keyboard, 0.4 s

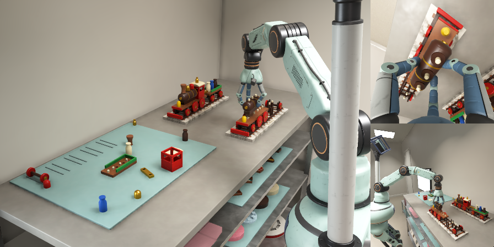R 277 560 1565, 3 100 -2, -84 4 54, 45, tips 0 -35 147, 22 17 145, -22 17 145. Base. Camera 683, 0 39 92, 100 -1 0

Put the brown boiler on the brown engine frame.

> f12 s2 q1 x14
